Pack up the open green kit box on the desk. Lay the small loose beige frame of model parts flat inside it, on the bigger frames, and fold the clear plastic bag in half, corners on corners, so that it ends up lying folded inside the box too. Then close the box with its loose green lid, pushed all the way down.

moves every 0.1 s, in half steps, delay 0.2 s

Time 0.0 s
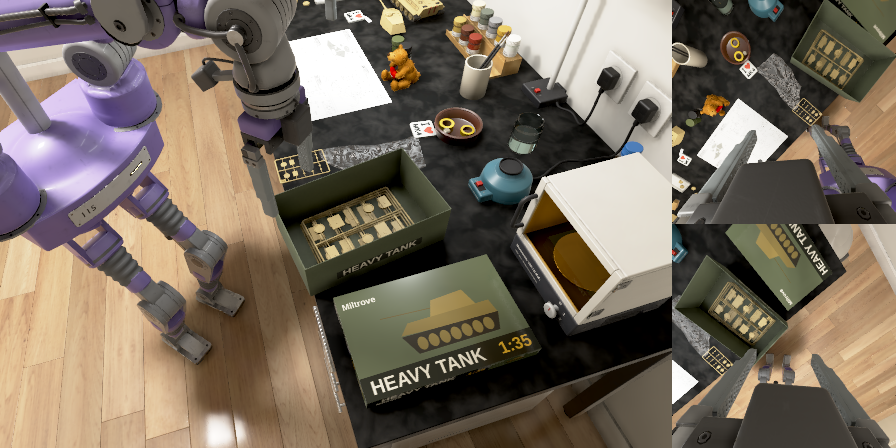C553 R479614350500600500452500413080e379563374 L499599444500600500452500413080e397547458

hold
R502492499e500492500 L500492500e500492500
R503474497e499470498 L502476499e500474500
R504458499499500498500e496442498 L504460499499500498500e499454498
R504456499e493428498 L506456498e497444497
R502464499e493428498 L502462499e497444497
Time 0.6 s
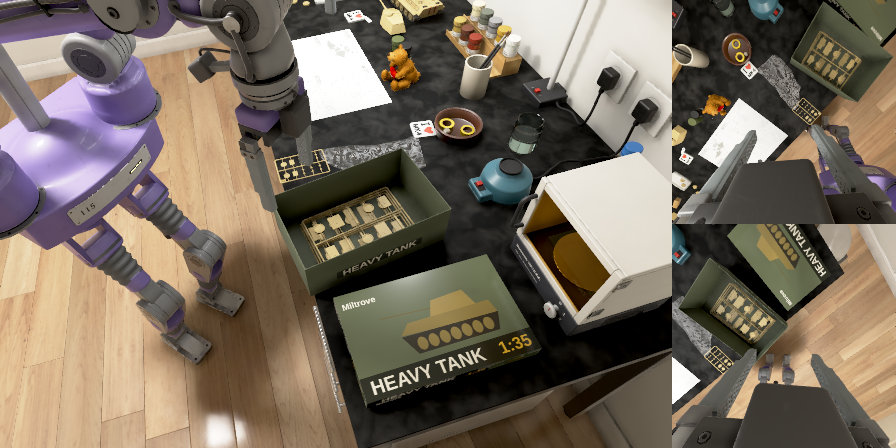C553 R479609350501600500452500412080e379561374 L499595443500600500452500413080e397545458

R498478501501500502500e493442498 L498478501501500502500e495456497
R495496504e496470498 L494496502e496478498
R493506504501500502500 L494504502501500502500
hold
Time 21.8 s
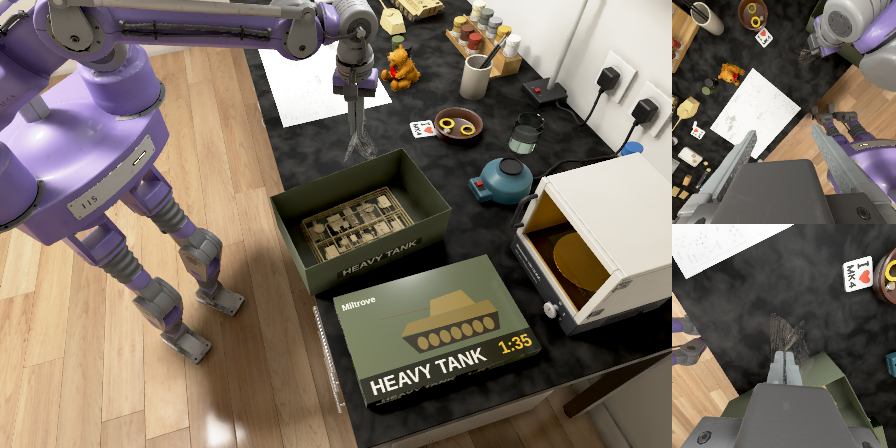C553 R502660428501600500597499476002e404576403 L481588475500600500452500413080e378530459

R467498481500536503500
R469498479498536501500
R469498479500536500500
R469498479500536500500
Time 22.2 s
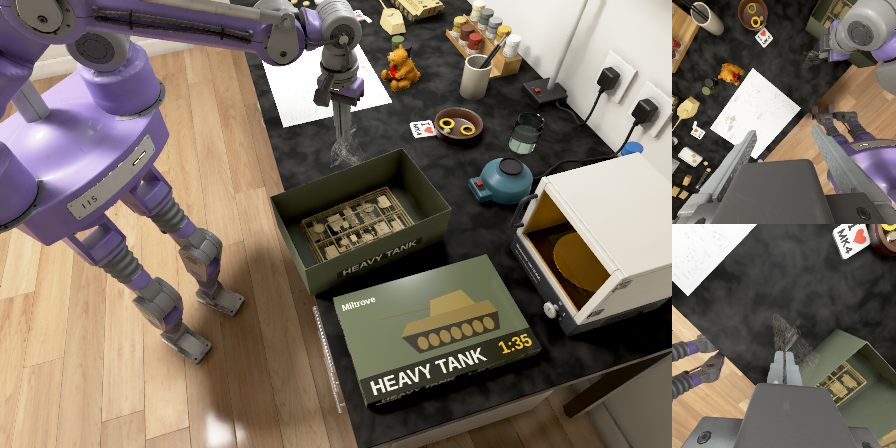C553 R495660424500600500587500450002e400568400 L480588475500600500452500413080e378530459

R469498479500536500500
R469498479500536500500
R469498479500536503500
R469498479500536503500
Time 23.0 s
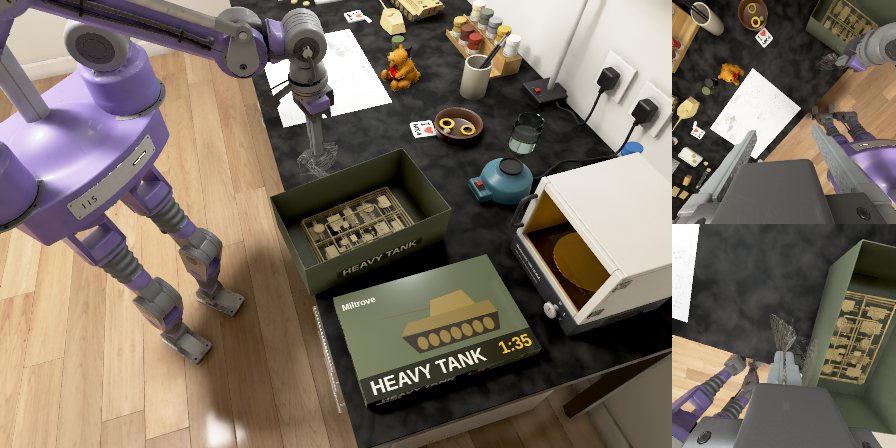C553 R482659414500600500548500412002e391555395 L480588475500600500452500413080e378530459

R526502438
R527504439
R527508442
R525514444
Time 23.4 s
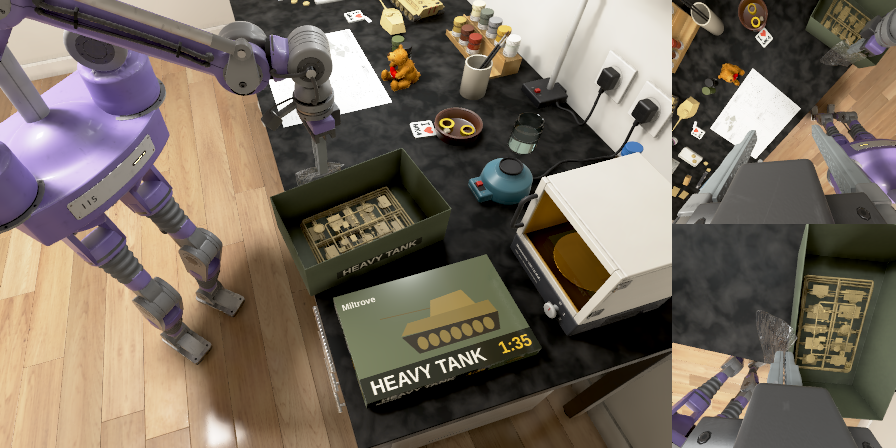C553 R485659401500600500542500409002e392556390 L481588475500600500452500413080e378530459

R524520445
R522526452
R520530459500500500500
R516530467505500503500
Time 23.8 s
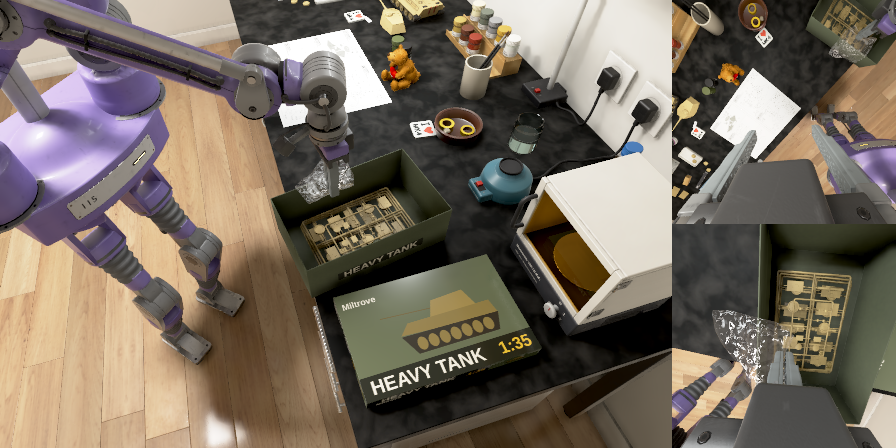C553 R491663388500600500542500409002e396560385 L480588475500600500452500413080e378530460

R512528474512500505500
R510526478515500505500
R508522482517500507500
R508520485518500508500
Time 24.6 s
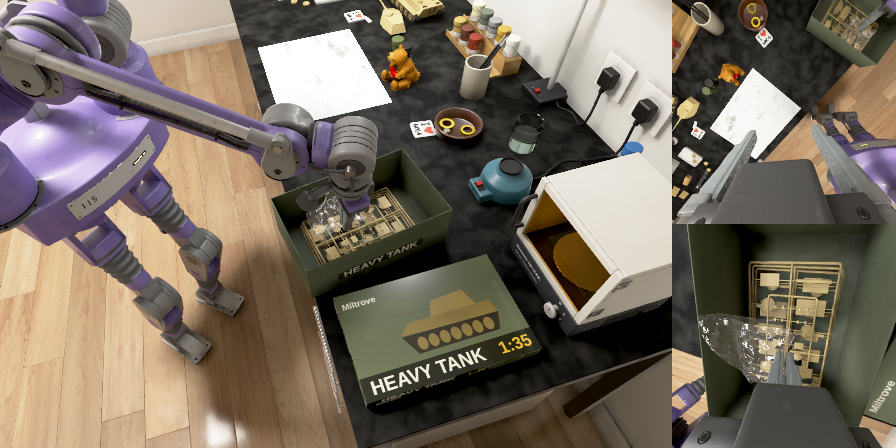C553 R496674378492598519541521411002e405575376 L481588475500600500452500413080e378530460

R508522482503500503520
R505514490
R502504496
hold
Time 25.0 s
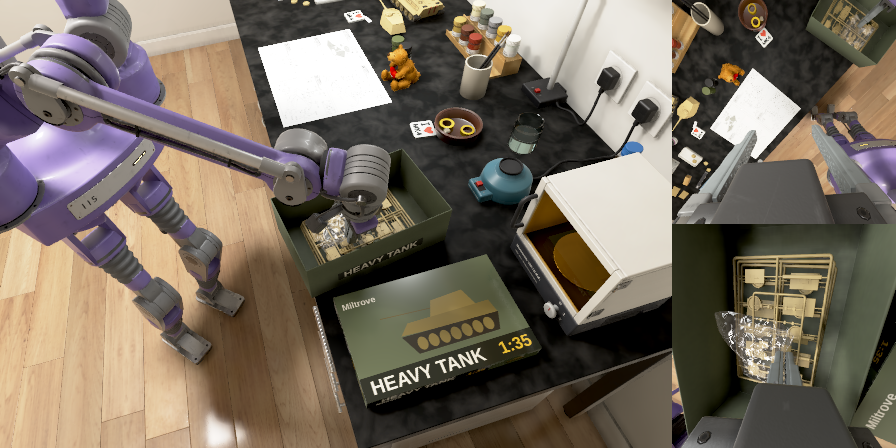C553 R498679374489596524540526412002e409584373 L481588475500600500452500413080e378530460

hold
hold
hold
hold
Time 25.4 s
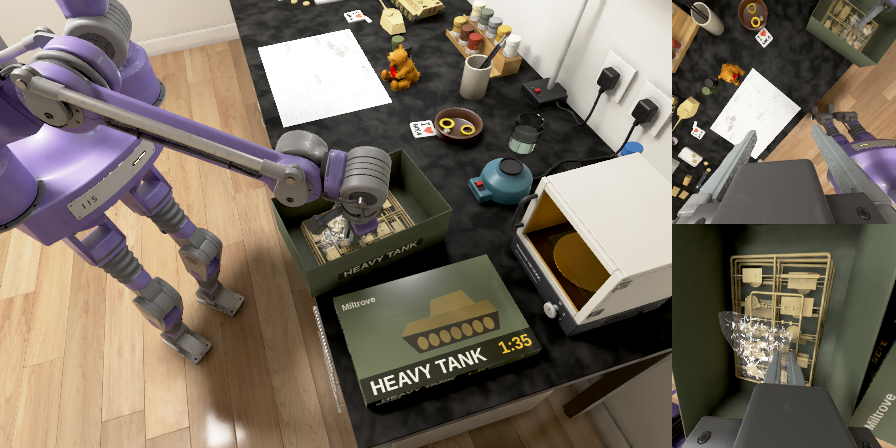C553 R498679374489597524540526412014e409584373 L480588475500600500452500413080e378530459

hold
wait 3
R503478495
R505454490
R505438488502506499500
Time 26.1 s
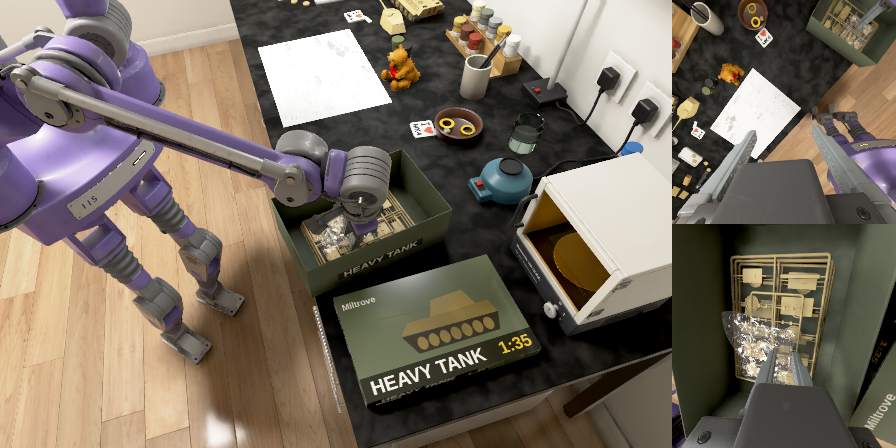C553 R498679373489597524540526412022e409584373 L481588475500600500452500413080e378530459

R505432488505512496500
R503436492509520495500
R500444497512530495503
R499450496512534495500
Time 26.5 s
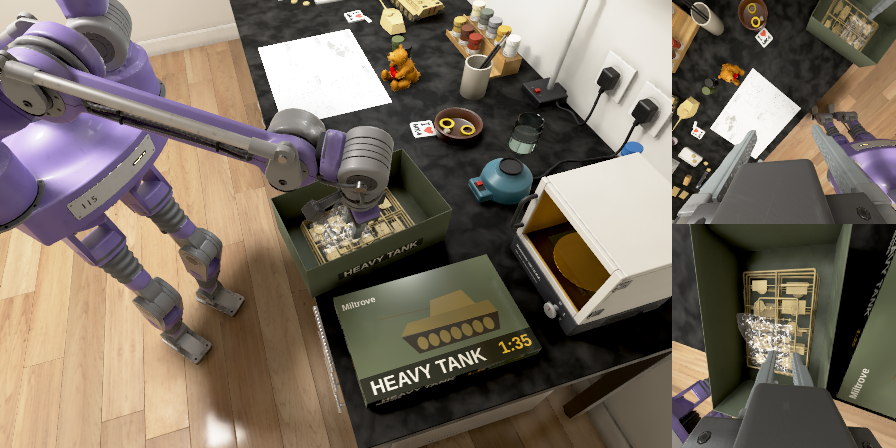C553 R499665371492596526535528410022e406579372 L481588475500600500452500413080e378530459

R498454491513534494508
R497464479513534494500
R497476466513534494509
R497482457513532494500
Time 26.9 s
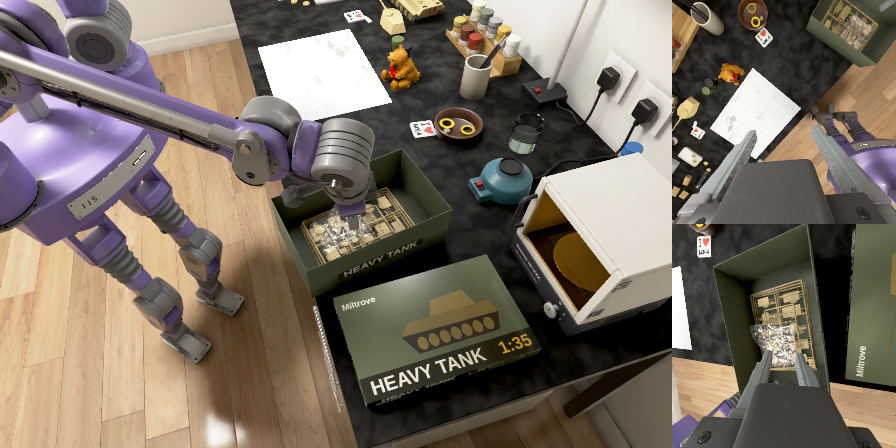C553 R499654369504593536513535407032e400569369 L480588475500600500452500413080e378530459

R496484453513532494510
R493484453513534494500
R493484453513534494510
R496484453513534494500
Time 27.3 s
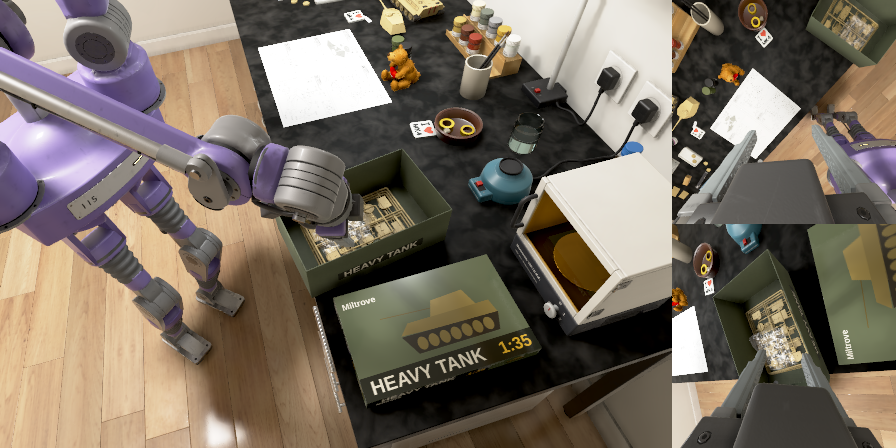C553 R498650360519589542491544411051e394563364 L481588475500600500452500413080e378530459

R496484453512534495509
R495484451512534495500
R495484451513534494506
R496484453513532494500
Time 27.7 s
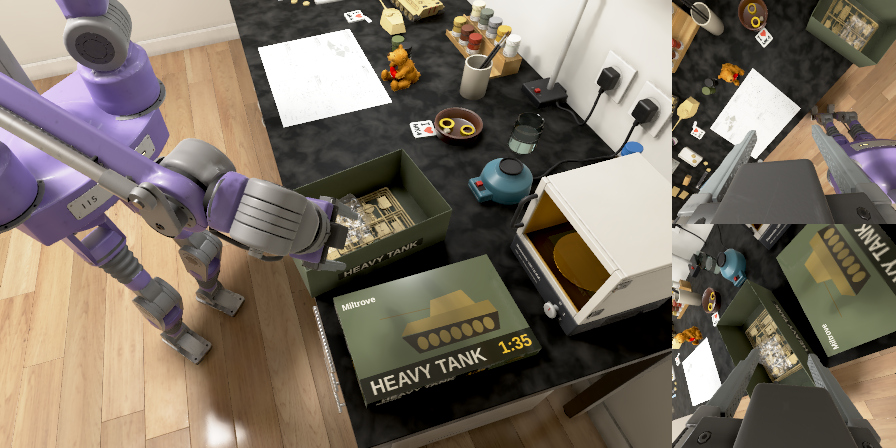C553 R497646349534583544471553421070e388558361 L481588475500600500452500413080e378530459

R495484454513532494503
R496484456513534494500
R496484456512534495500
R496484456512534495500
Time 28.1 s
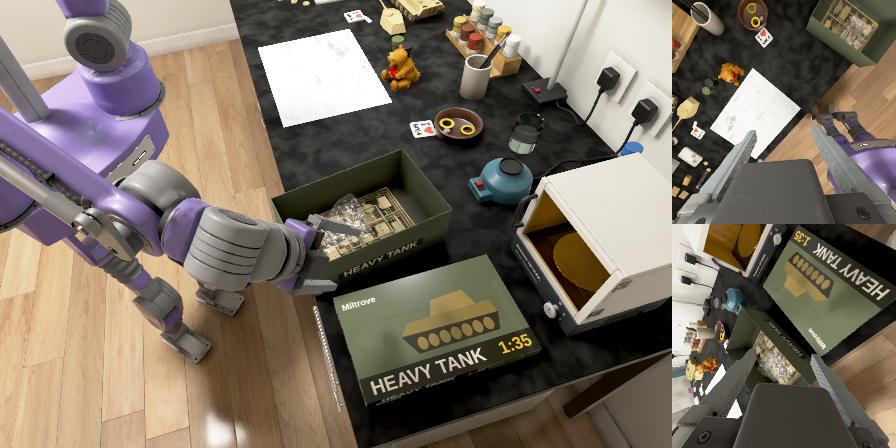C553 R496642339549577541455563436079e383554358 L481588475500600500452500413080e378530459

R496486459512534492500
R494486457512534492500
R496484459513534494500
R496486459512532495500
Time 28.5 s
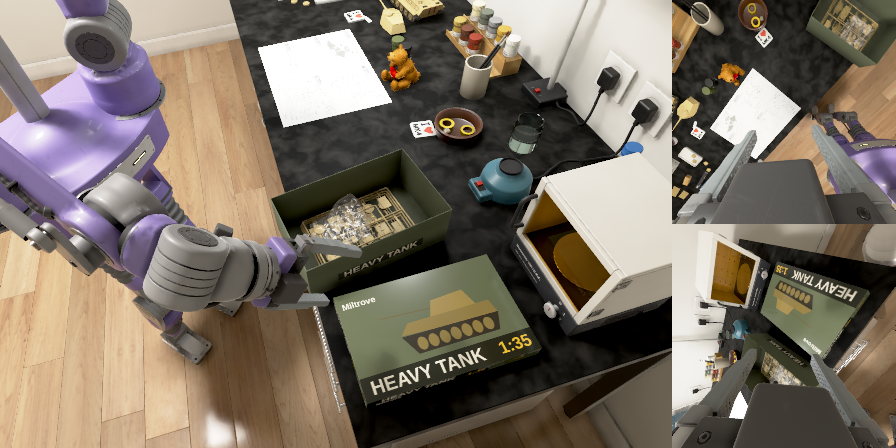C553 R495639329562571534444570456079e378551357 L480588475500600500452500413080e378530459

R497488460512530495500
R495490467509524495500
R496492477506518498500
R499496490
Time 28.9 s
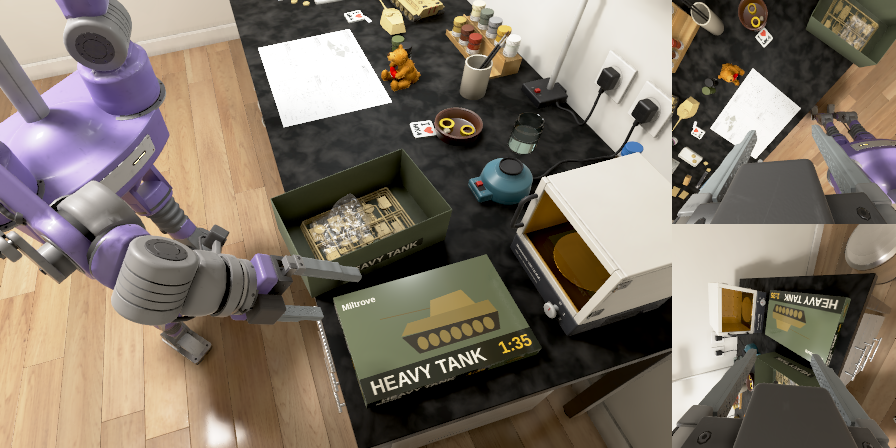C553 R494636320572565524439576477079e375549356 L481588475500600500452500413080e378530459

R500500497502502499500
hold
R500500500
R500500500
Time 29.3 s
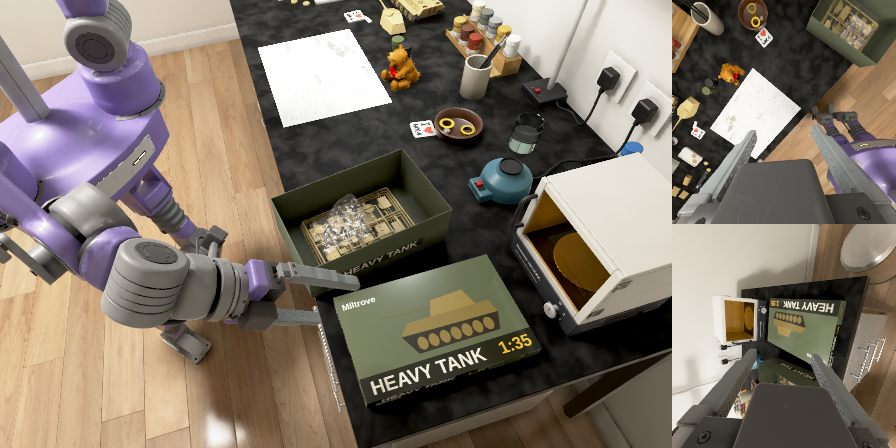C553 R493635318574564521438577483079e374548356 L481588475500600500452500413080e378530459

R497512503e497510503 L497510503e500508500
R495530504e494528505 L497526503e500522503
R495544504501500502500e490550506 L494540502500500503500e501540504
R497544503e490560506 L496546501e502550506
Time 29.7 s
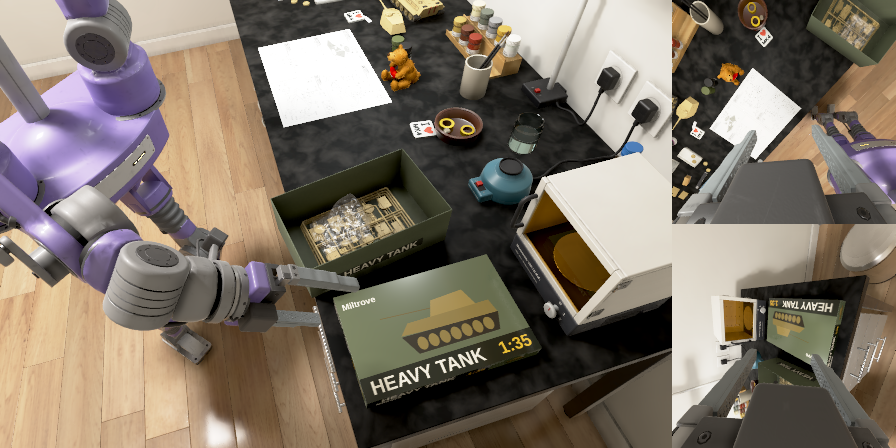C553 R493638318574564522438577483079e374549356 L480590475500600500452500413080e377530460

R500546500e490560506 L500548500e501550504
R503540497499500498500e491552505 L504542499e498546504
R506536498e492548507 L506536498e497544503
R504534499e492546507 L502536499500500497500e498544501
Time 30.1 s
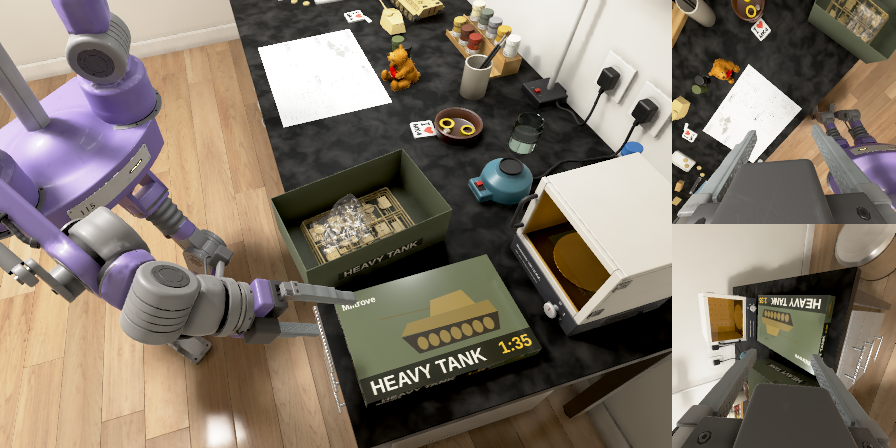C553 R492649318573565522438576483079e372561357 L479601476499600500452499413080e378540461

R502532499e494546505 L500534500e497542503
R502534499e495544504 L502536499e501542502
R502536499e495542504 L503538497e503542503
R502536499e495542504 L502536499e501540502
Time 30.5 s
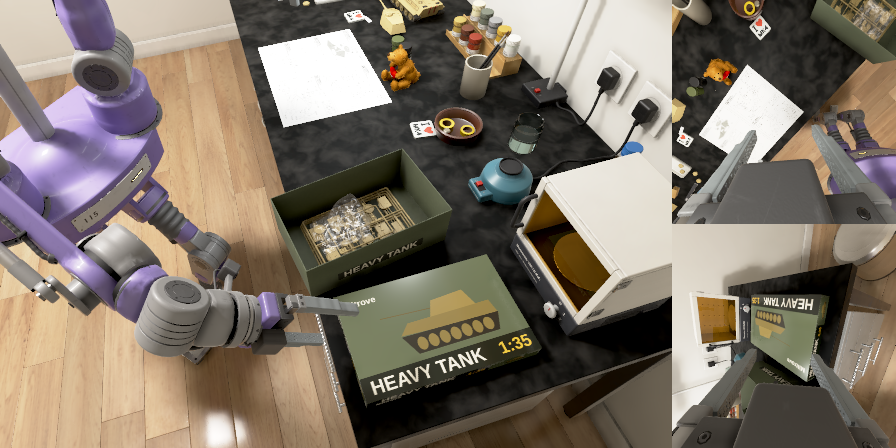C553 R493656318573564522438577483079e371572358 L480609475500600500452500413080e377550461

R502532499e497540503 L500534500e501540502
R502526499e495538504 L500528500e503540500
R502516499e495526504 L503516500e503530500
R502504499499500498500
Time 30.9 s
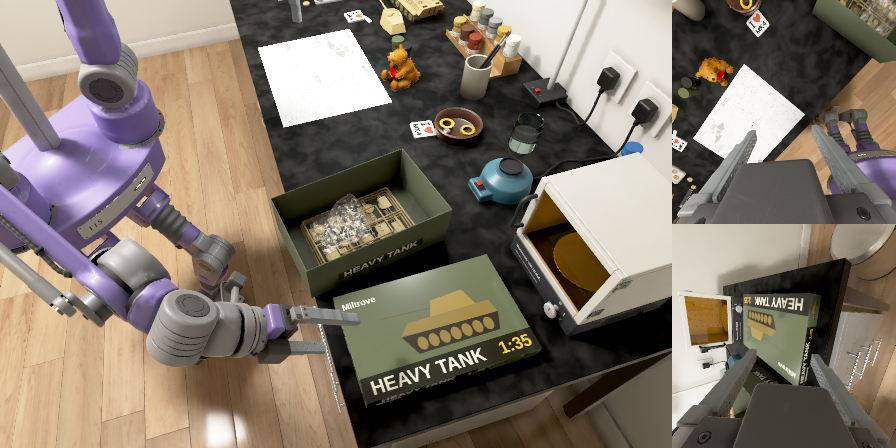C553 R493664318573564522438577482079e370581358 L480617475500600500452500413080e378559461

L500502500
hold
hold
hold
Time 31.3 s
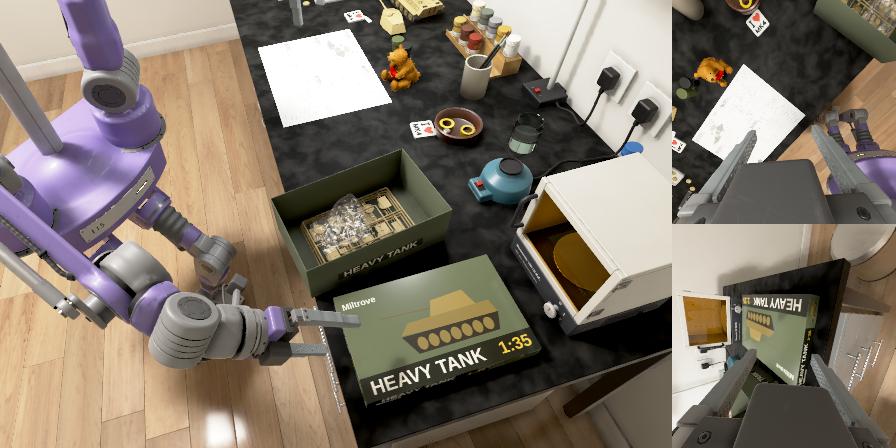C553 R494665318574564521439577482079e369584359 L480618475500600500452500413080e378562462

R500522503
R498544501
R500562500
R500572500
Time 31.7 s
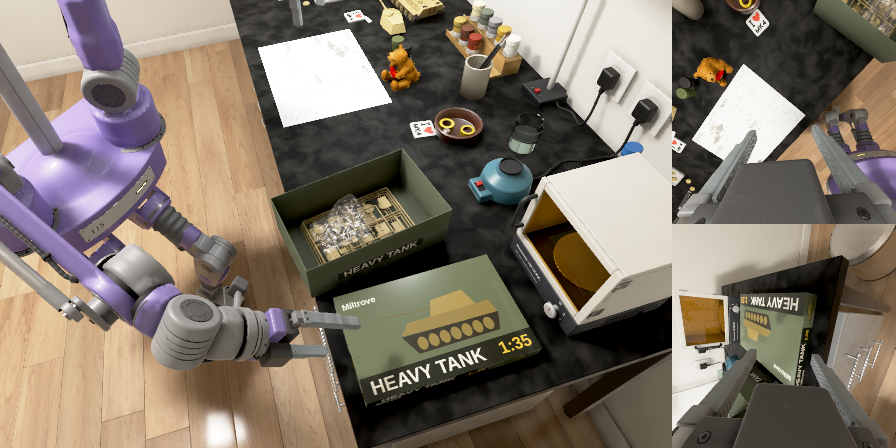C553 R493668318574564521439577482079e370585359 L480618475500600500452500413080e378562462

R498566501501502502500
R498552501
R500536500
R500524500
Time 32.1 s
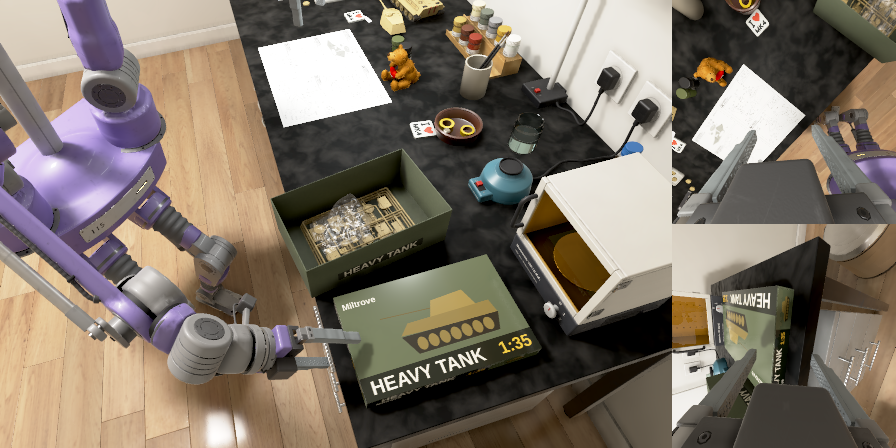C553 R493682318574564521438577483079e374590356 L480618475500600500452500413080e378562461

R499514498500500494500
R496512498502500490500
R495512497502498487500
R493512495502498487500
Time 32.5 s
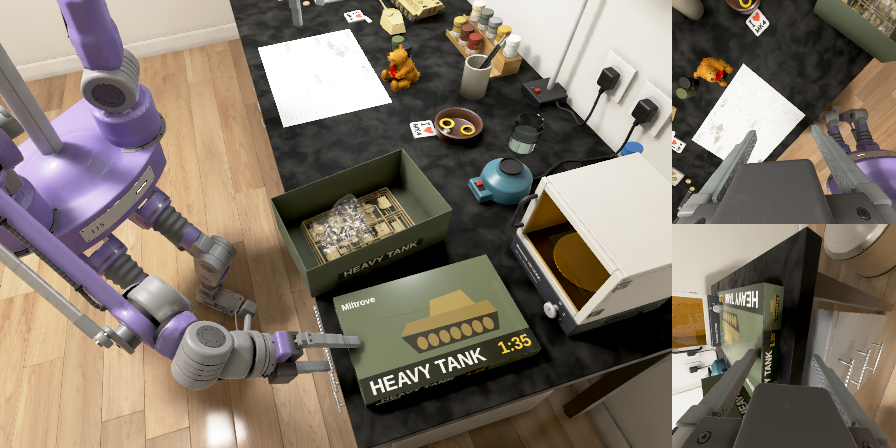C553 R493686318577560521442580484080e376593354 L480618475500600500452500413080e378562462

R493512495504500489500
R495512497504500489500
R495512497504500489500
R493512495504500489500 L502500499
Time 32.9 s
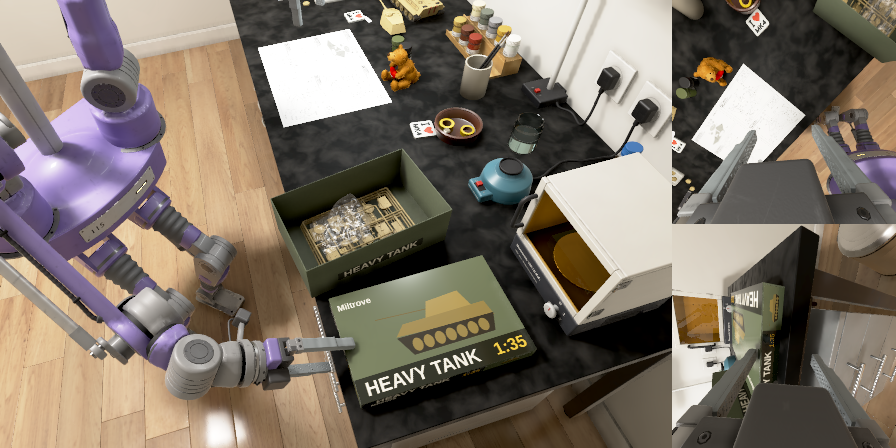C553 R492687318583550524452587487080e376595352 L480618475500600500452500413080e378562462

R493512495504500489500
R493510495502500490500
R493510495502500490500
R490510495502500487500
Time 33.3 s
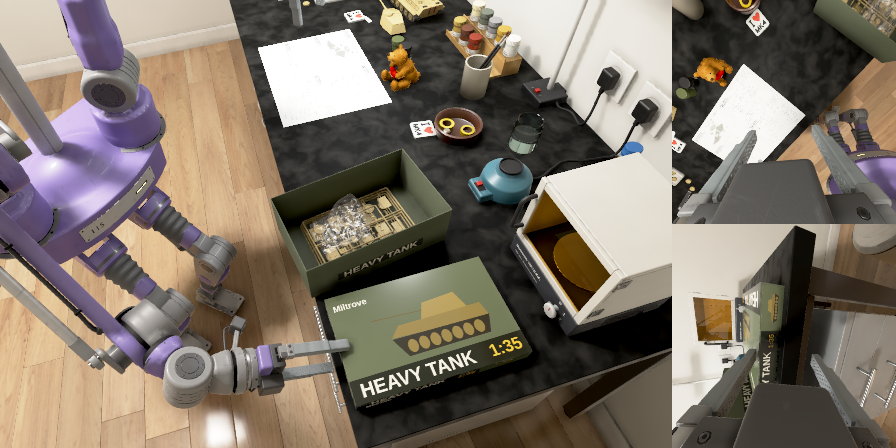C553 R491687318589538526463592490080e377598349 L480618475500600500452500413080e378562461

R482510492502500490500
R476508491502500493500
R482500492500500494500
R493490495500502494500
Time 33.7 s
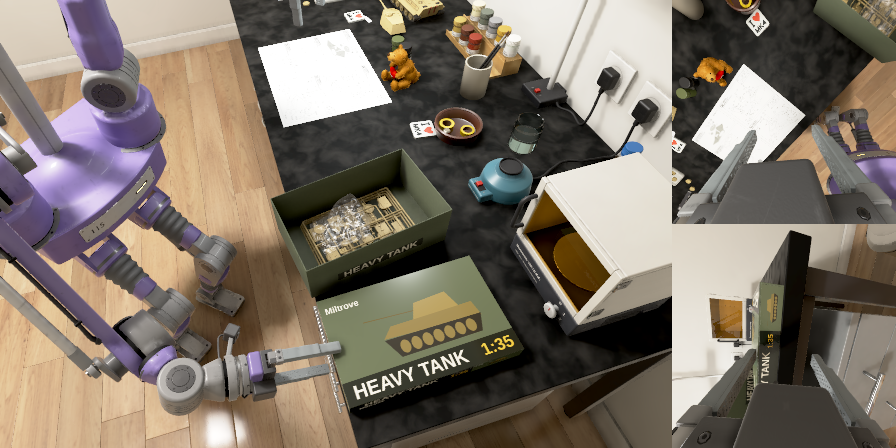C553 R489688317592528527473596492080e378601347 L480618475500600500452500413080e378562461

R499484498504502489500
R500484500505500482500
R499484498507500478500
R499486498507500478500
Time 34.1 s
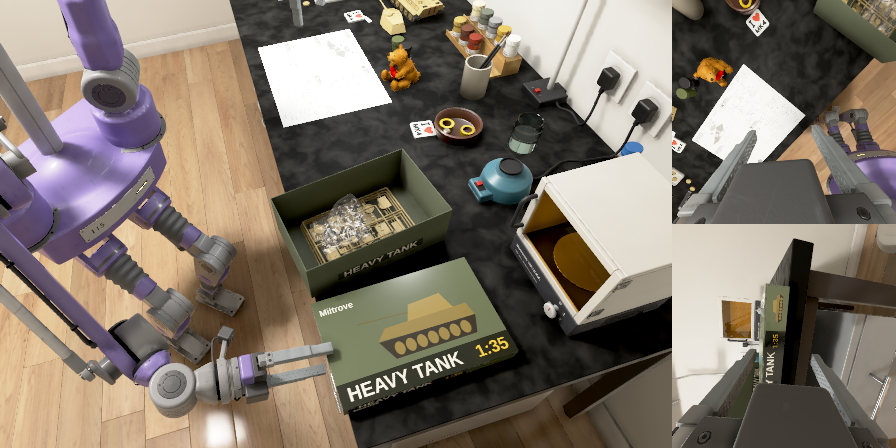C553 R487685316595519526481598495079e377602346 L480618475500600500452500413080e378562461

R500488500506498479500
R500490500504500483500
R500494500502500490500
R500498500
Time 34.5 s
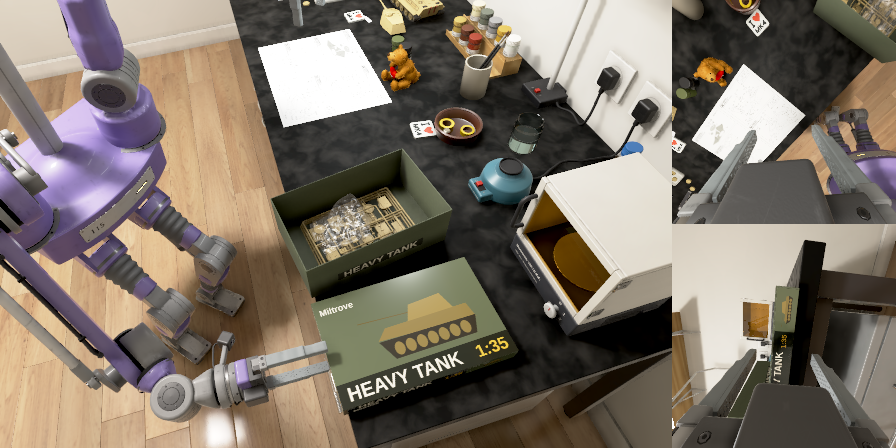C553 R487682316596503527497600499079e379607343 L480618475500600500452500413080e378562461

hold
hold
R500500500500498500495
R501500502500496500500
R501500502500496500495
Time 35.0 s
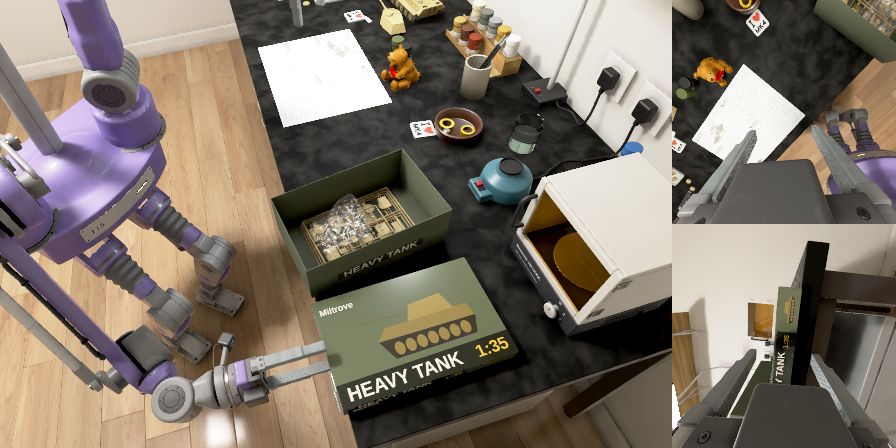C553 R487682316596500527500600500079e380609343 L480618475500600500452500413080e378562461

R500500500500498500495
R500500500500500500495
hold
R500500500500500500495
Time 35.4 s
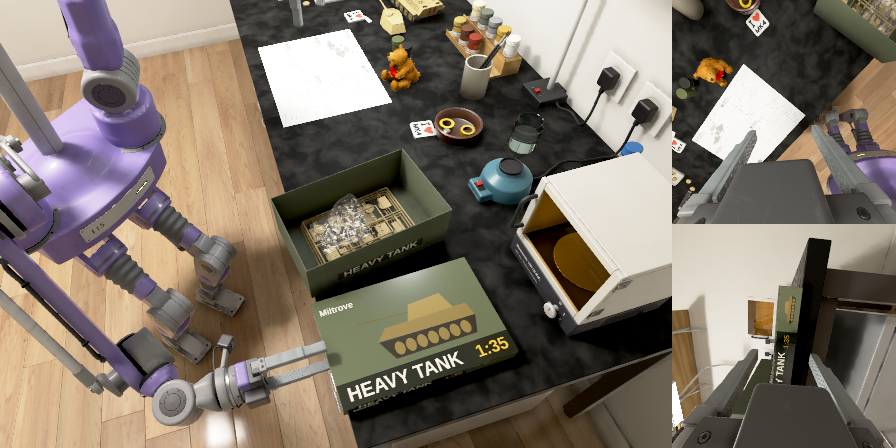C553 R487682316596500530500600500074e380609342 L480618475500600500452500413080e378562461

hold
R500500500500500500495
R500500500
R500500500500500500495
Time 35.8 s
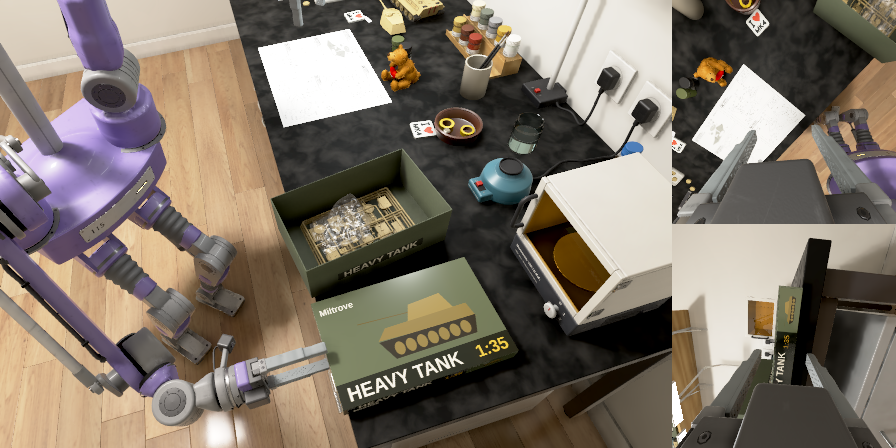C553 R487682316596500530500600500065e380609342 L480618475500600500452500413080e378562461

hold
R500500500500500500495
hold
R500500500500500500495
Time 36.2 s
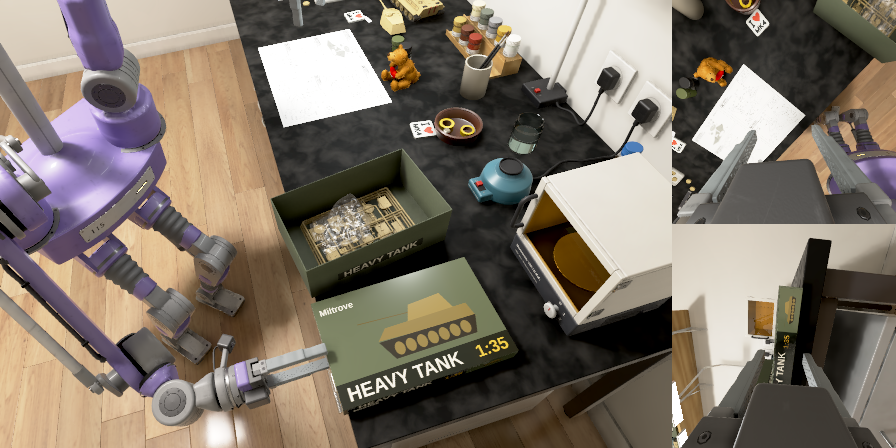C553 R487682316596500530500600500055e380609342 L480618475500600500452500413080e378562461

hold
R500500500500500500495
hold
R500500500500500500495
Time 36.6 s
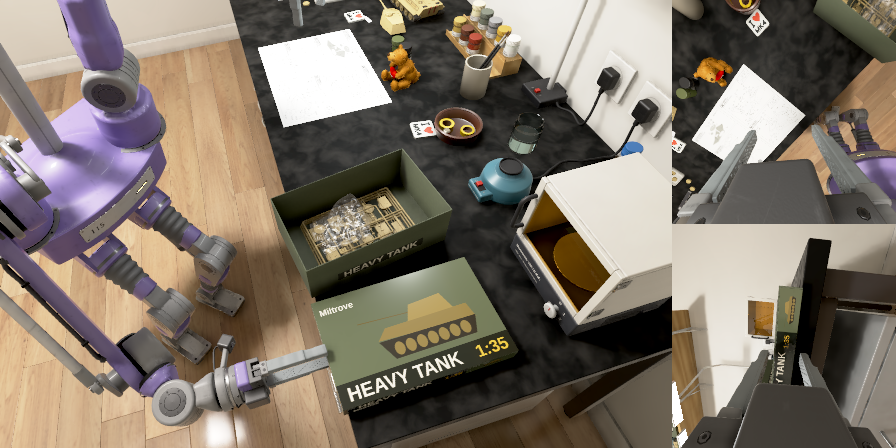C553 R487682316596500530500600500045e380609342 L480618475500600500452500413080e378562461

hold
R500500500500500500495
hold
R500500500500500500495
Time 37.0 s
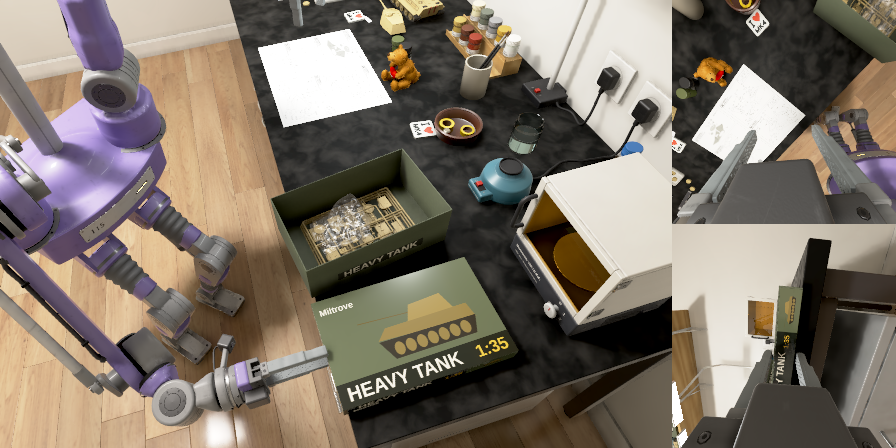C553 R487682316596500530500600500035e380609342 L480618475500600500452500413080e378562461

hold
R500500500500500500495
R500498500500500500504
R500484500
R500464500
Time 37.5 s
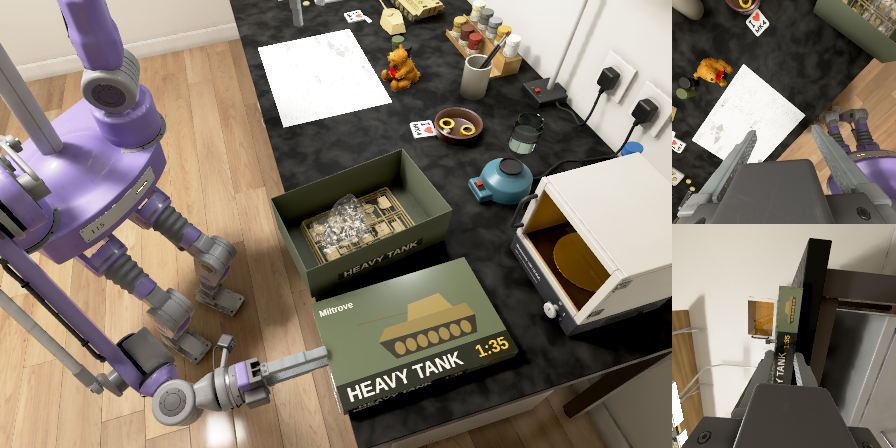C553 R487682316596500530500600500029e380609342 L480618475500600500452500413080e378562461

R500440500
R500422500
R500412500
R500410503
